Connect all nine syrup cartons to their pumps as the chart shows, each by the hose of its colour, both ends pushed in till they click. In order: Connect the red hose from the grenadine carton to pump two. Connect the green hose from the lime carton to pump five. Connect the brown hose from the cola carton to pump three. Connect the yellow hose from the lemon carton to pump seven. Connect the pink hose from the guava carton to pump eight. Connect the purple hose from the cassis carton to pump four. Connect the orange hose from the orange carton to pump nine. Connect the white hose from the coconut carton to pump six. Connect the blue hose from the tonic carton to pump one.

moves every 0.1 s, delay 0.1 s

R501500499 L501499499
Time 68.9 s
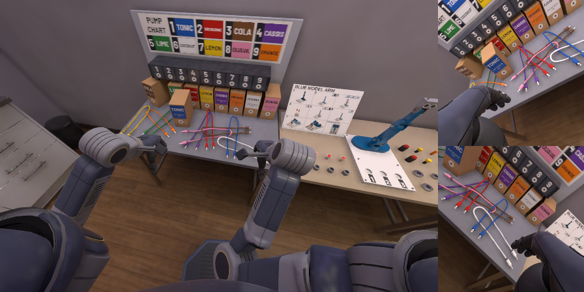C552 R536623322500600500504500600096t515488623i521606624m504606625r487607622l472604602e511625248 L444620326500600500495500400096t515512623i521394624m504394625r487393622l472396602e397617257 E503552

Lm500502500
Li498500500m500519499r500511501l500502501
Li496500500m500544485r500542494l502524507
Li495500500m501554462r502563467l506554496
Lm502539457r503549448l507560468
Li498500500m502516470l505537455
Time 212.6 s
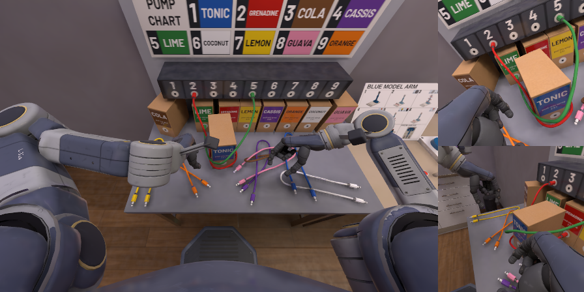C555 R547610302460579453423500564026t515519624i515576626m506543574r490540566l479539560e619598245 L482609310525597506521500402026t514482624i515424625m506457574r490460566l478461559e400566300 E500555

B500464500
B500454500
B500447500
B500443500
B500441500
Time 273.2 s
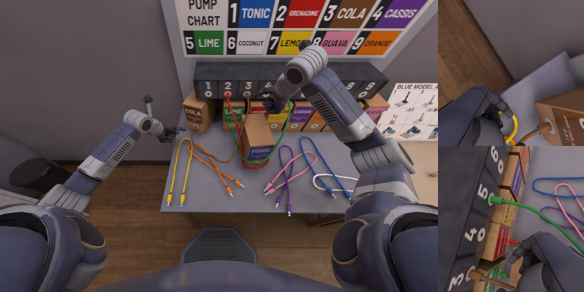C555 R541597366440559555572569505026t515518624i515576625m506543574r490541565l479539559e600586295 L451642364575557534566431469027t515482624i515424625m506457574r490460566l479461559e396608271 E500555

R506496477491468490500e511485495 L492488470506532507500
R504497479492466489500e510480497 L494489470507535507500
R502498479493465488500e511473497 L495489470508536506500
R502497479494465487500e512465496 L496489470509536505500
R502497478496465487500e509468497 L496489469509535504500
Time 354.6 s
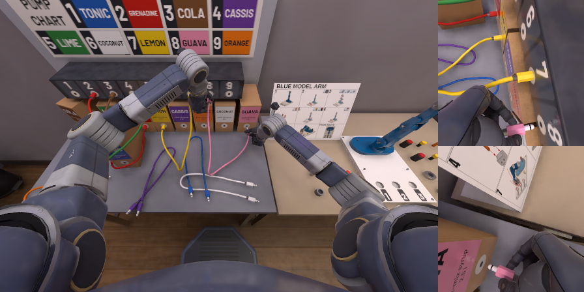C555 R537654371437559551570571506005t518532624i516559625m506545562r490544555l478542550e595610281 L488607378554562557571430509005t514469624i516442626m506455562r490457556l478458551e421580309 E500555

hold
R499499502501499500500 L500499502501498500500
R499499505502498501500 L501499506502497500500
R500499505502498501500 L501499507501497500500
R500499503502499500500t500514495 L500499506
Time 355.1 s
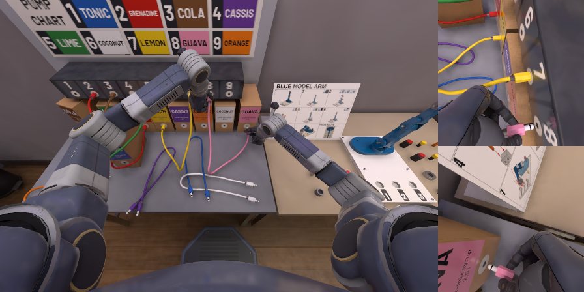C555 R537653373435557550570571509005t518532624i516559625m506545562r490544555l478542550e595610281 L488607380552561560571430510005t514469624i516442626m506455562r490457556l478458551e422580310 E500555

R500499502 L499499505
R500499503 L499499503
R500499504
R499499504
R499499503
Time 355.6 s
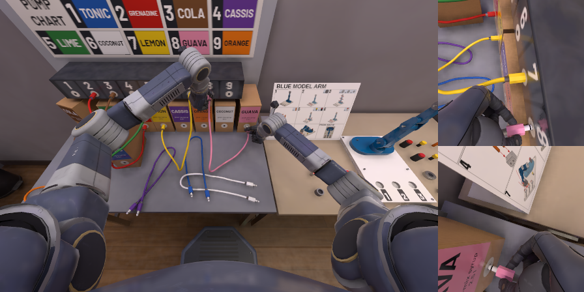C555 R537653375435557551570571510004t517532624i516559625m506545562r490544555l478542550e594610282 L488607382552561560571430510005t513469624i516442626m506455562r490457556l478458551e423580310 E500555

hold
hold
hold
hold
hold
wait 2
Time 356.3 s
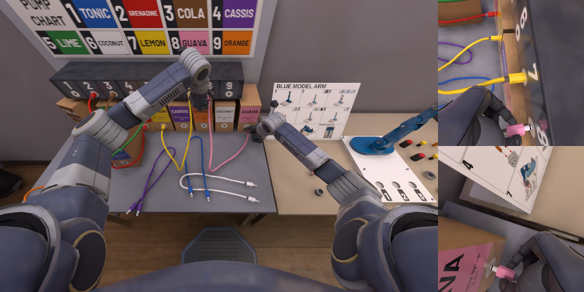C555 R537653376435557551570571510004t517532624i516559625m506545562r490544555l478542550e594610283 L488607382552561560571430510005t513469624i516442626m506455562r490457556l478458551e423580310 E500555

R499499503499501500500t499512497i502487496
R498498506499502500500t499511497i502488496
R498498508499503500500t500513496i502486495
R498498508498503500500t503515496i503483494
R499498506t504517495i503481493 L500500500
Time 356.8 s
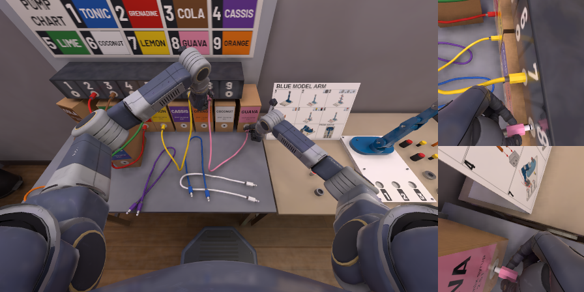C555 R536653379437558551570571506004t513533624i516560625m506545562r490544555l478542550e592609285 L488607382552561560571430510005t513469624i516442626m506455562r490457556l478458551e423580311 E500555

Rt505518494i504479492
Rt504520493i504478491
Rt505521492i504477490
hold
Rt504520492
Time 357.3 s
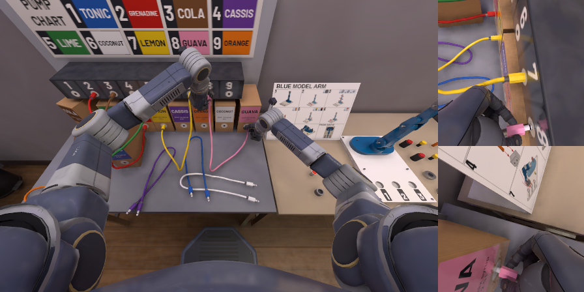C555 R536654379437559551570571505003t515534623i517560626m506545562r490544555l478542550e591608287 L488607382552561560571430510005t513469624i516442626m506455562r490457556l478458551e423580311 E500555

Lt504477492i504523490m500500501
L499499502500501500500t505469487i506531484
Rt504519493i502478490 L499499505499502499500t505468487i506532483
L500498507498501499500t506469487
L501497509497499500500
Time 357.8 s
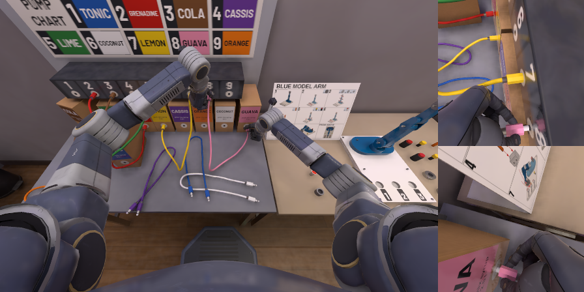C555 R536654379437559551570571504003t515534623i518560626m506545562r490544555l478542550e591608287 L488607383553562558570430510004t511467624i516442626m506455563r490457556l478458551e424580311 E500555

L502497511497497500500
L502497511497496500500
Rt505519493 L502497512497496500500
L502497513497496500500
L502497513498496500500t512471488
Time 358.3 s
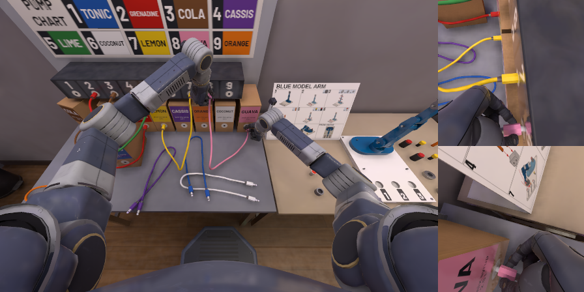C555 R536653380437559551570571505003t516534623i518560625m506545562r490544555l478542550e591608288 L488607388549567556570432521002t508466623i516441626m506455563r490457556l478458551e431576315 E500555

L502497512499497499500t510471488
L502497510500498499500
hold
hold
hold
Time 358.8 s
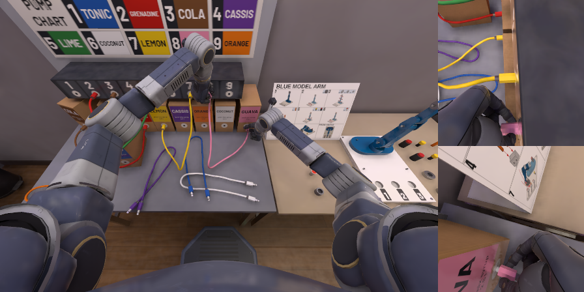C555 R536653380437559551570571505003t517534623i518560625m506545562r490544555l478542550e591608288 L489606389548569555569432525001t506463622i515439626m506455563r490457556l478458551e433574316 E500555

R501499500t502510497i500488496
R501499498t501500500i500499500
R501499494502502500500t500499500i500501500e504501495
R501499490502504500500t500497500i501502500
R502498487503506500500t499497500i500502500
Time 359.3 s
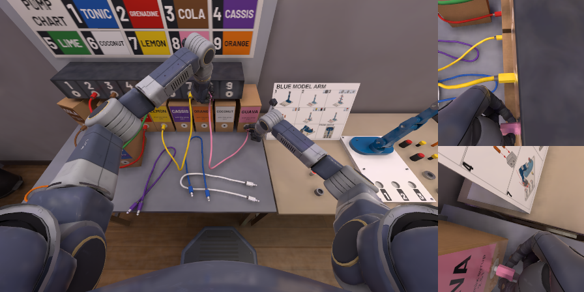C555 R537653378438558554570571505006t517532624i518562626m506545562r490544555l478542550e592609287 L489607389548569555569432525001t505463622i515439626m506455563r490457556l478458551e433574315 E500555

R502498488503506500500
R500499494502504500500
hold
Ri499501499m500499504r500499502l501498502
hold
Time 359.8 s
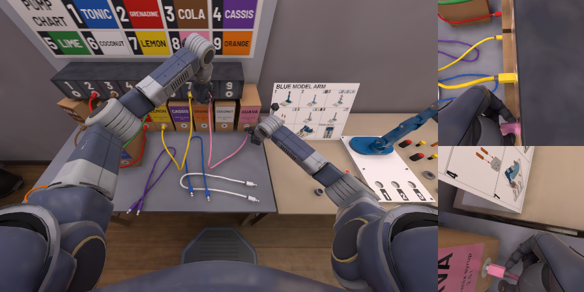C555 R537652375442556560571571502010t517530624i518564626m506545562r490544555l478542550e593612282 L489607389548569555569432525001t505463622i515439626m506455563r490457556l478458551e433575315 E500555

hold
Rt499499500i499501500m500500505r500500503l501498503
R501501500t499498500m500500506r500498506l500499505
R501501501i499501500m500500502r500499504
R501501501m500500502l500499503
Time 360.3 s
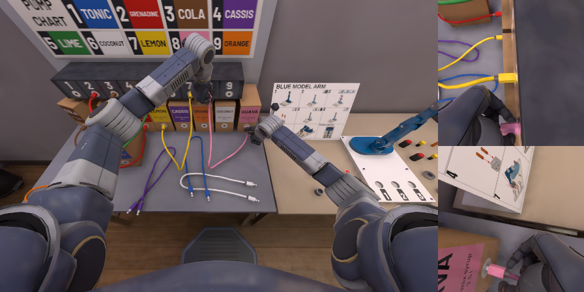C555 R537652375442556560571571502011t516528624i516565625m507544571r490541562l478539556e593612282 L489607389548569555569432525001t505463622i515439626m506455563r490457556l478458551e433575315 E500555

Rm500500502r500500502l501500502
hold
Rm500500502r500500502l501500502
R500501499t499503500i499496500m500500502r500499502
R501501497l500500501
R501501497i500496500
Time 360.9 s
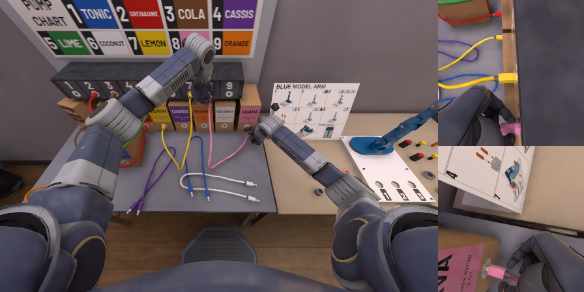C555 R537653375442556560571571502011t515528624i515565625m507543573r490541565l479539559e593612282 L489607389548569555569432525001t505463622i515439626m506455563r490457556l478458551e433575315 E500555

Rt500503500i501495500
hold
Rt500503500i500495500
Ri500495500
Rt500503500i501495500
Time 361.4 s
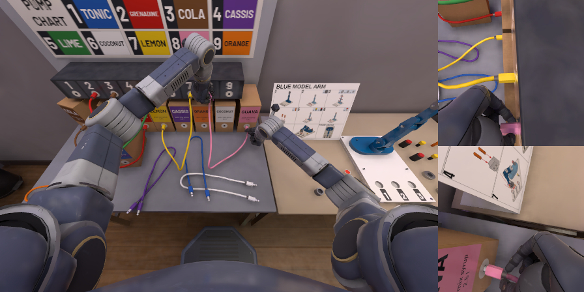C555 R537653374442556560571571502003t515533624i516558625m507544574r490540566l479539560e593612282 L489607389548569555569432525001t505463622i515439626m506455563r490457556l478458551e433575315 E500555

Ri500500499
R500500501t500499500i500497499
R500500503t501511497i502486495m500500499r500500499l500500499
R500499506t503523491i505474489m500500497r500500497l501500497
R500499509t504531486i507468483
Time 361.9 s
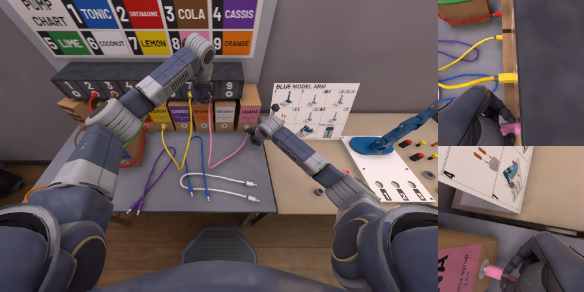C555 R538653374442556560571571502000t515534624i516555625m507544574r490540566l479539559e593612282 L489607389548569555569432525001t505463622i515439626m506455563r490457556l478458551e433575315 E500555

R500498512499502500500m500500497r500500497l501501497
R500497514499503500500m500500497r500500497l501500497
R500497515499503500500m500500497l500500498
R500497514499502500500t504530486i507468483m500500497r500500497l500500498e498491512
Rm500500497l500501498
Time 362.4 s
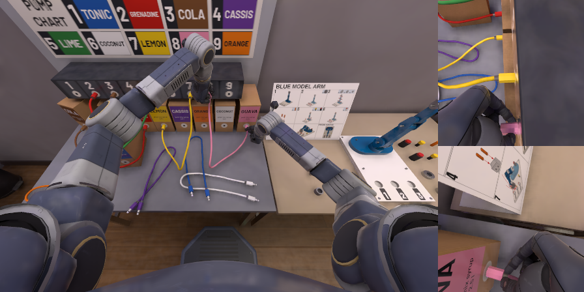C555 R538653377444558559571570498000t515536624i516554625m507544569r490540561l479539555e591611286 L488607390547568555569432525001t506463622i515439626m506455563r490457556l478458551e433575316 E500555

Rt505530486m500500497r500501497l500501498
Ri507467482m500500497l500501498
Rm500500497
R499499508t505526488i506471485m500500499 L501498506t506486496i503519494
R499499507503500501500t503510496i502490495m500499503r500500503l500500503 L501499505503501500500t501500500i500501500
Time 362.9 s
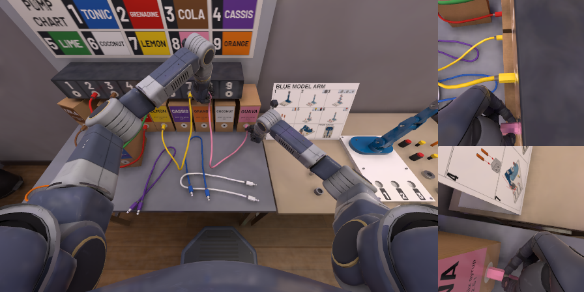C555 R538652378445559559571570496000t513536623i516555626m507544564r490541557l478541552e592609288 L488606390547568555569432525001t506463622i515439626m506455563r490457556l478458551e433575316 E500555

R499499505504499501500t502490500i499512499m500499507r500499504l500499504 L500499503504502500500t500502500i500499500e493498499
R500499502504498500500t502482501i499520500m500500505r500499507l501499507 L498500499503503499500t501503500i500499499
R503497498503498500500t502480501i499522500m500500503 L495498495503503499500t501504500i500498499
R506493491502499500500t501488501i500513500m499500502r500501503 L492494492503502500500t503509501i500493499m500500502r500501502l500501501
R511487485t500497500i500503500m499500504r500500502l500500501 L488488486t507518502i500486499m500501506r500503503l500500503
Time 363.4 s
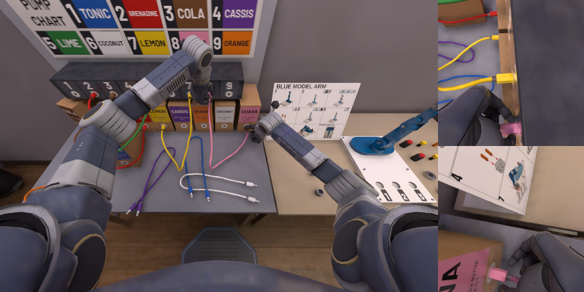C555 R538652376443556560570571501022t515521624i515573625m507543570r490540564l479539558e593610283 L488606388550566557570431519006t505467622i515436626m506455563r490457556l478458551e429575313 E500555

R515483478 L485484480t507515502i500490499m500501504r500501505l500501503
R516480472500497499500i500498500e517499479 L483483475500502500500t505507501i500495500m500501507r500501503l501502506
R514477468500492498500t500501500e520495477 L483482470499505501500t503501500r500500502
R507474466501485496500e521492478 L484485468496511503500t502499500i500501500m500500505r500500502l500500503
R498471466502476494500e522486484 L489489470494520505500r500500502l500500502
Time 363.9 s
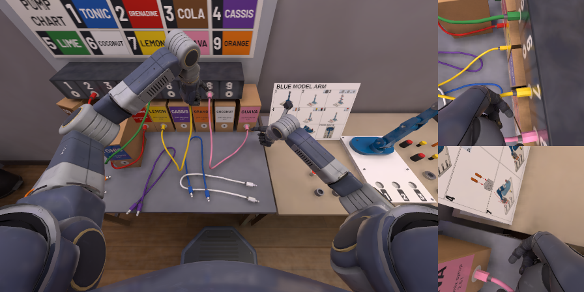C555 R546643364440556557571570506026t515518624i515576625m506543574r490540566l479539559e601611272 L480598377551565555571431515027t513482624i515424626m506456572r490459561l479461557e418575310 E500555

R490469467502470493500e522480490 L493493473493528507500r500500502
R487468468503467492500e520477493 L496495474492533508500r500500502e487483497
R485468468505465492500e519477493 L498496475492534509500r500500502e486470496
R485468467506464493500e517477494 L498496476493534510500r500500502e487462495
R484468467506465494500e515479495 L498497475495534511500e492466495
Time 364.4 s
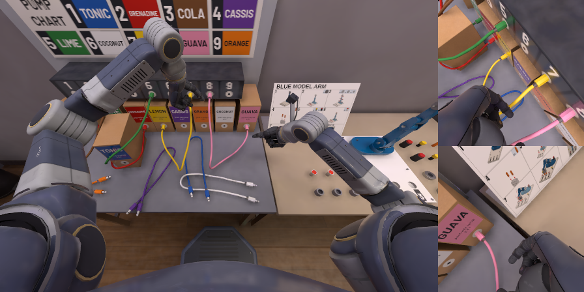C555 R540625343426564520563557553026t515518624i515576625m506543574r490540566l479539559e614598264 L477595359560579512580443479026t515482624i515425625m506456574r490459565l478461559e408563305 E500555

R484469468507465495500e511481497 L499497475496534511500e495471496
R481475468508465496500e507486498 L500497475497535511500e498475496
R477483467508465498500e503493500 L500497475499535511500e499482497
R472492466508465499500e499500502 L500497474501535511500e499487497
R468499466509465500500e496505505 L501497473501535511500e499479495
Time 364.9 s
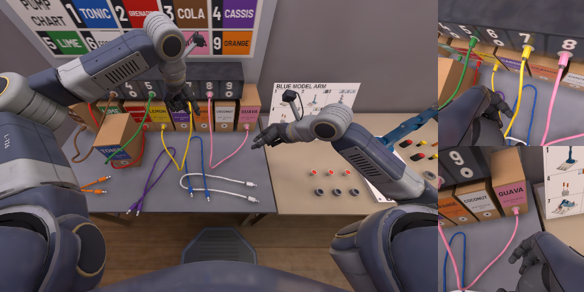C555 R531613326430569484524544586026t515518624i515576625m506543574r490540566l479539559e618592263 L476594346539589477565456438026t515482624i515425625m506456574r490459565l478461559e406552304 E500555

R466503465509465501500 L501498473502534511500e498479494
R466505464509466502500 L500498473504534510500e498488495
R466504464509466503500 L499500474505534509500e494494494
R466504464508466504500 L496502475505534509500
R467508467507467504500 L493505475506534508500
